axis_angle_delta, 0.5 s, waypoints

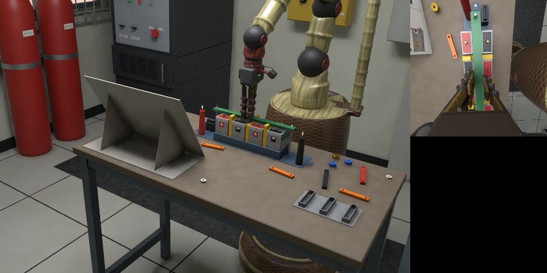R 427 -122 133, 0 -1 -100, -99 11 0, 21. Base. Camera 1799 413 713, -80 -42 -42, -47 88 2

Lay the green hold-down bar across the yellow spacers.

position: 0.0 0.0 -0.6; rotation: -0.06 -0.36 -0.93 0.5; gripper: 0.9
base: 0.0 0.1 0.0
